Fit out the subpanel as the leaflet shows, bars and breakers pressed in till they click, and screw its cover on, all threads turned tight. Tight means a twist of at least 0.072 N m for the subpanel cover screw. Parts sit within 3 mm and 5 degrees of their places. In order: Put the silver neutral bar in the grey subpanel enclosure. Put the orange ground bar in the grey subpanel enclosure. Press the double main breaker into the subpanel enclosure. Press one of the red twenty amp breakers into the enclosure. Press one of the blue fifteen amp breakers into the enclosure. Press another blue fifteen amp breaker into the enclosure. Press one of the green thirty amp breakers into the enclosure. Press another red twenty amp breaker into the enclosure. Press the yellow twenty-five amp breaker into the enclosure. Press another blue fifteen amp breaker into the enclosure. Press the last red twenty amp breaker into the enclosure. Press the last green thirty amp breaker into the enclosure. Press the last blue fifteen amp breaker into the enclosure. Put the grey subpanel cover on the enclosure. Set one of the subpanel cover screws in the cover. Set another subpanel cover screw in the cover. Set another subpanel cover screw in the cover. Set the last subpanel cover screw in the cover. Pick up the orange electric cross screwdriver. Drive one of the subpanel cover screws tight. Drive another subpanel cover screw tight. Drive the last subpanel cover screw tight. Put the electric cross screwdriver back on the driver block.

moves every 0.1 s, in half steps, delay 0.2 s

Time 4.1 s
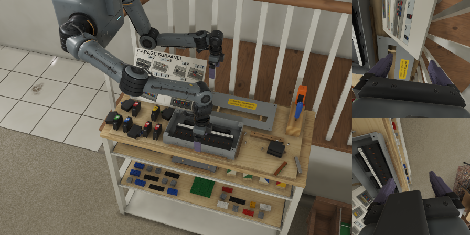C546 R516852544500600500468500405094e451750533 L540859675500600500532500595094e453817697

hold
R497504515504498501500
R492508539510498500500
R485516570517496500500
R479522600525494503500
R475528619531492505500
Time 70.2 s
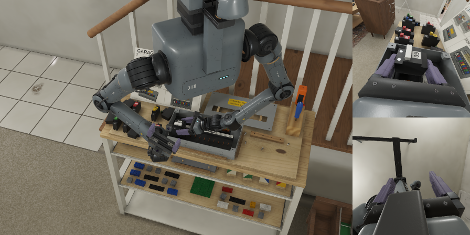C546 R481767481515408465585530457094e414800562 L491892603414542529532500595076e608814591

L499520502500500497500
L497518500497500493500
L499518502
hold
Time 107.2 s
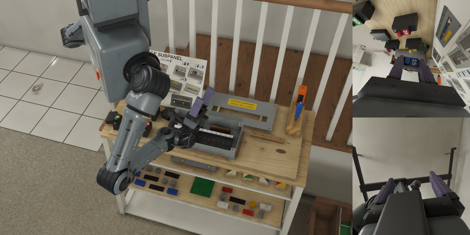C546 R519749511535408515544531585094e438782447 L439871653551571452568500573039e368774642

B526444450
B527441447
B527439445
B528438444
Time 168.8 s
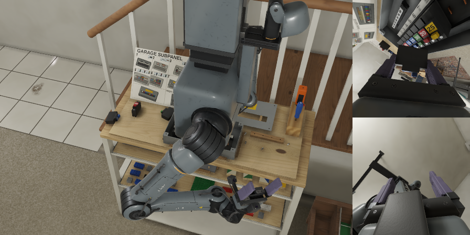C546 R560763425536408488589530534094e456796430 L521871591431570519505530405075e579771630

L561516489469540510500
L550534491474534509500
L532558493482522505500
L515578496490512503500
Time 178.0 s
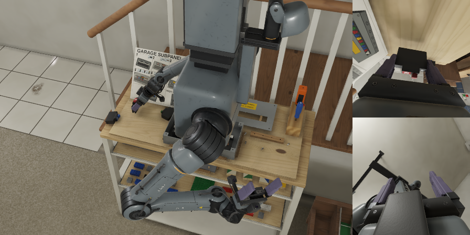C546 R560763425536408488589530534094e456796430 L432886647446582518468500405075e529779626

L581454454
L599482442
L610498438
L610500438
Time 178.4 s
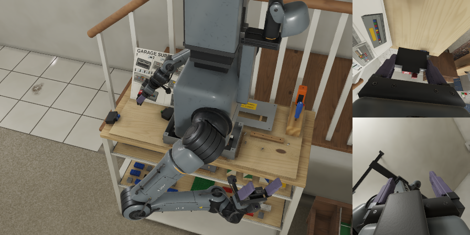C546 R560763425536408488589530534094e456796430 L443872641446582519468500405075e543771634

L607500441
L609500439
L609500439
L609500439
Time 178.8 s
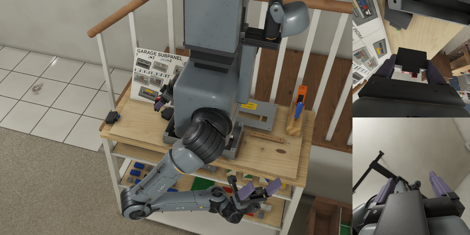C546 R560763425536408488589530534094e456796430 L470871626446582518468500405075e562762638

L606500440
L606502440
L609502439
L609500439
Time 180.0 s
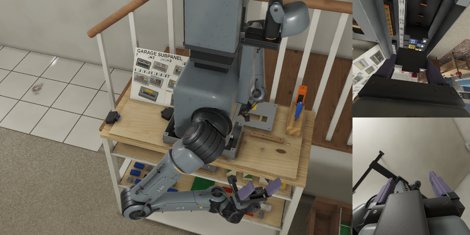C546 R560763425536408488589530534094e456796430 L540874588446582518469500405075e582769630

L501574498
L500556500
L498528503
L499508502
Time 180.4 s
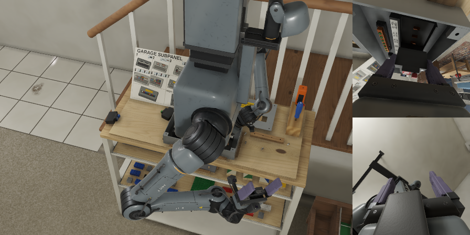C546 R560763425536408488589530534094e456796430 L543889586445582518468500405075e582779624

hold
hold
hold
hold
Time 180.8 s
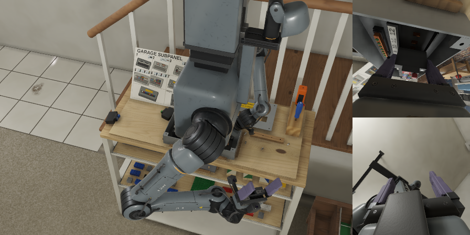C546 R560763425536408488589530534094e456796430 L543892586446582518468500405075e581780623

hold
L497510500
L494522501
L494524501
L497520500
L497520500498500499500
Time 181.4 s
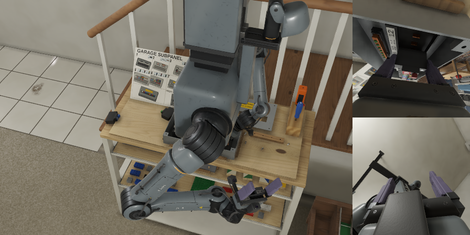C546 R560763425536408488589530534094e456796430 L542895586446582518468500405075e581782622

L497520500498500496500
L497516500
hold
L497516500
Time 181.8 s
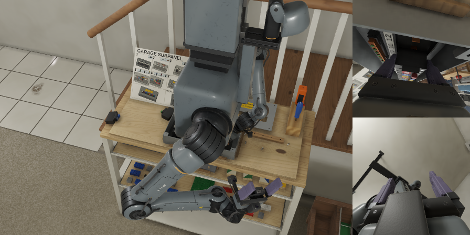C546 R561763425536408488589530534094e456795430 L542897586446582518468500405075e580783621

hold
hold
L497514500500500497500
L497512500500500497513
L497510500
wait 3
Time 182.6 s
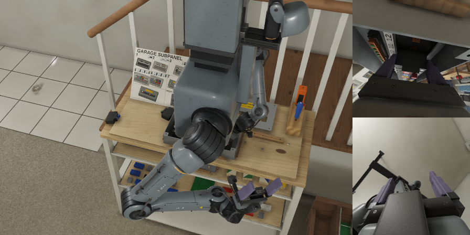C546 R560763425536408488589530534094e456796430 L542897586446582518468500405075e580783622

hold
L502496501500500500500
L500476500
L503452500
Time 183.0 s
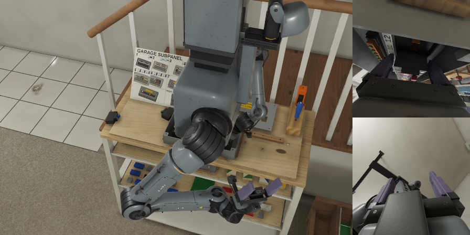C546 R560763425536408488589530534094e456796430 L541898587447583518468500405088e580783622

L503432502502500501500
L502422501500500503500
L498430499
L498446499
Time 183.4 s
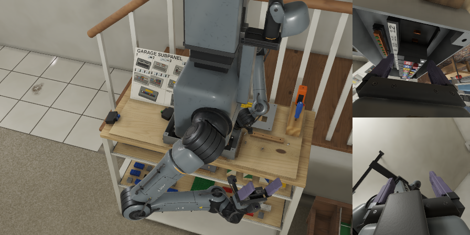C546 R560763425536408488589530534094e456795430 L542889587446582518468500405088e581778625

L498472499
L500492500
hold
hold
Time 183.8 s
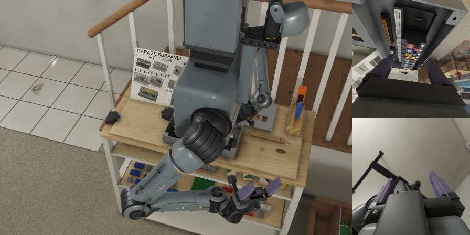C546 R560763425536408488589530534094e456796430 L542877587446582518468500405088e583770629

B497501500
B490502500
B479505500
B468508500
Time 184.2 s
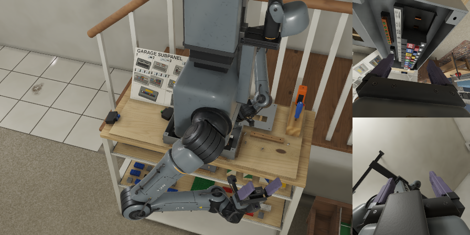C546 R559762426536408488589530534094e455796431 L540877587446582518468500405088e581770630

B459510500
B451511500
B445513500
B440514500
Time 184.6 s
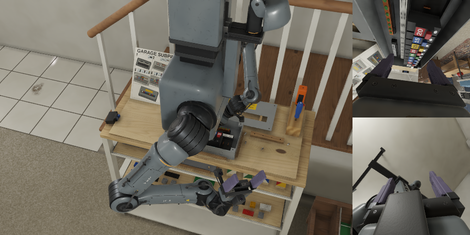C546 R547762434536408488589530534094e445796438 L528877595446582518468500405088e571770636

B438515500
B437515500
B439514500
B442514500
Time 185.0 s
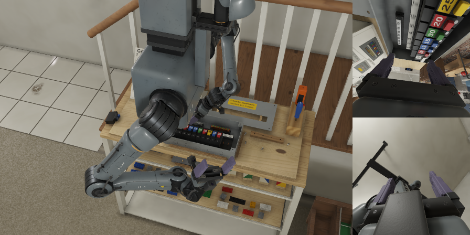C546 R520763451536408488589530534094e416796456 L501877612445582518468500405088e543770655

B448513500
B454511500
B463508500
B472506500
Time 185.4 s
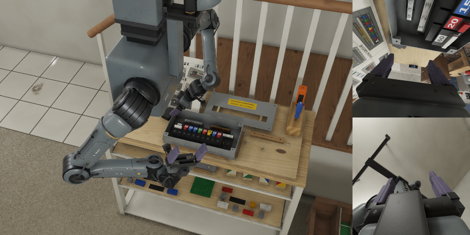C546 R502763463536408487589530534094e400795466 L483877625445582518468500405088e526770665

B483504500
hold
hold
hold
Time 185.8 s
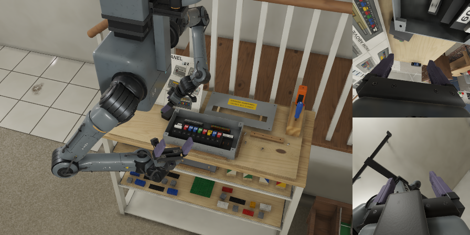C546 R492763469536408487589531534094e388795474 L473877631445582518468500405088e515770672

hold
hold
hold
L498502503504486498470
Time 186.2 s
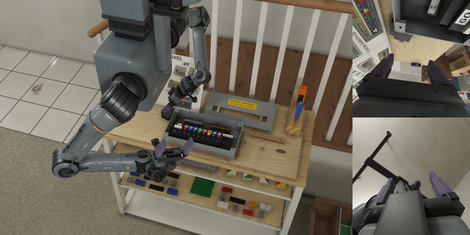C546 R493763469536408488589530534094e389796473 L474877630446582518468500405088e515770672

L494506505505470496500
L491508509509458494500
L489510509512448494500
L490512508512444494500
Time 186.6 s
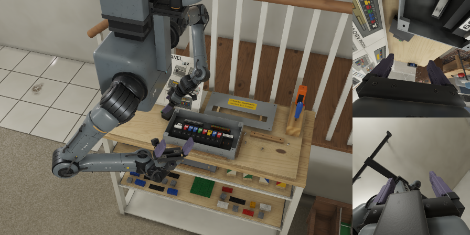C546 R493763469536408488589530534094e388796474 L473878631445583511488505401083e514767675

L491510509510444492500
L493510510510444492500
L492510511510444492500
L493512510510444492500
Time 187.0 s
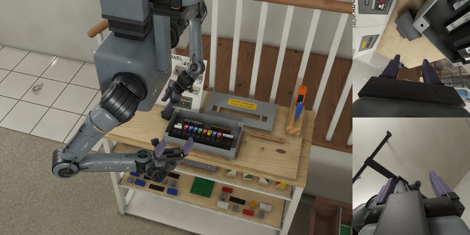C546 R493763469536408488589530534094e388795473 L470881633448585495531513406058e511759678

L493512510512444494500
L492510511512444494500
L492510511511446491500
L494512513511446491500
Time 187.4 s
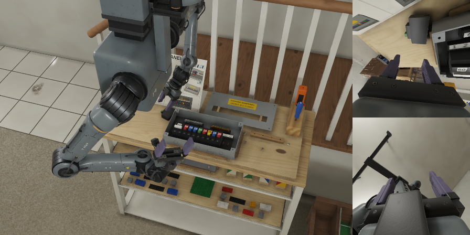C546 R493763469536408488589530534094e388796473 L469883635456588483564518425058e510755680

L495512511510444492500
L494512513509444494500
L492512514506444492500
L492512514502444490500
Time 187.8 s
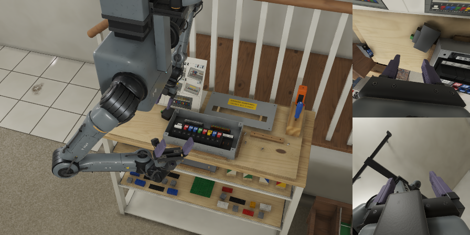C546 R493763469536408488589530534094e388796474 L468885638470592475590518460058e508753682

L491512516498444489500
L491514516492444487500
L490514518490446486500
L492514519489446485500
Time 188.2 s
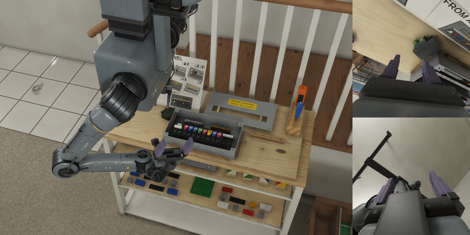C546 R493763469536408488589530534094e388796474 L466889641493593465599511508058e501756682

L493514520489446485500
L492514519489446485500
L492514521489446485500
L491512523489446485500
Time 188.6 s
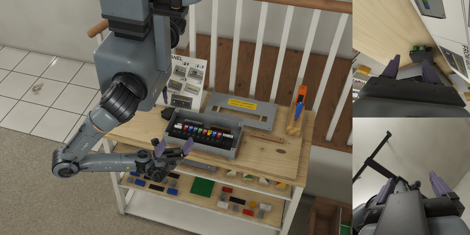C546 R493763469536408488589530534094e388796473 L464892646519590460588503547058e487764681

L492512521489448485500
L493510517491456489500
L496508512494468491500
L500504507
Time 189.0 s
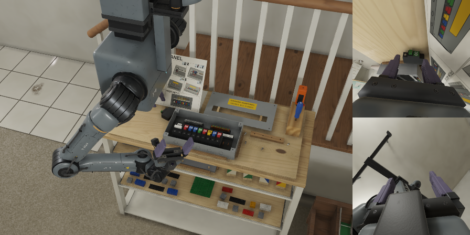C546 R493763469536408488589530534094e388796474 L462894650542583464565500576058e469771676

L499502502498496499500
hold
hold
hold
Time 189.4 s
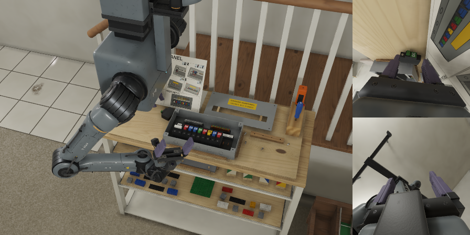C546 R493763469536408488589530534094e388796474 L462894651546582466559500580058e466772674

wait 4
L503502500
hold
hold
hold
L507512493
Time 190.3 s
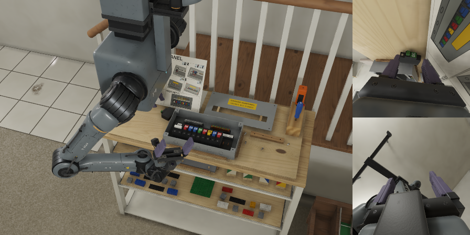C546 R493763469536408488589530534094e388796474 L462895651546582466559500580058e466772674

L516526487502498501500
L524536483
L524540483e504532483
L519536484e503530482
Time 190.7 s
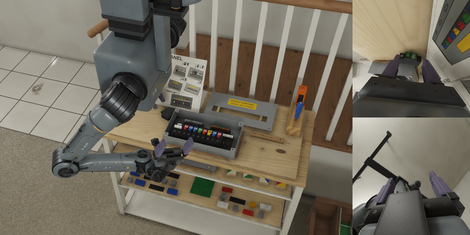C546 R493763469536408488589530534094e388796474 L464897650546582466559500581058e466774674

L515528489e499522487
L508514496e499510494
Le501504498
hold
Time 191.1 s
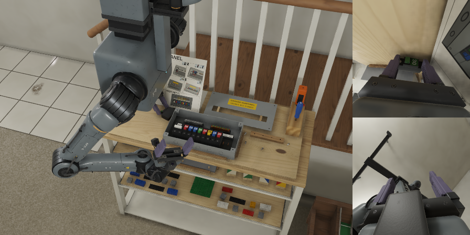C546 R493763469536408488589530534094e388796474 L469906646546582466559500581058e466780670

hold
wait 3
L497500500
hold
hold
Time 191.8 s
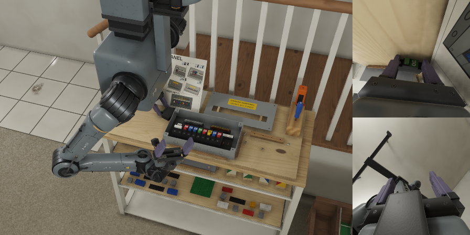C546 R493763469536408488589530534094e388795474 L469906647546582467559500581058e466780670

hold
L500498500501500498460
L500500500501500498460
L500500500500498500460
hold
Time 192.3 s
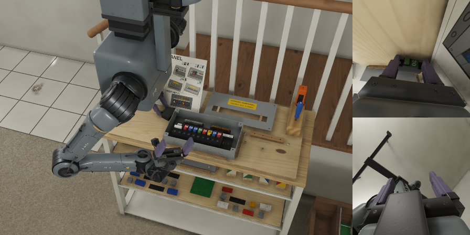C546 R493763469536408488589530534094e388795474 L468906647547582467559499581058e466780670

L500500500500500500460
L500500500500502500490
L500500500500500500490
L500500500500500500490
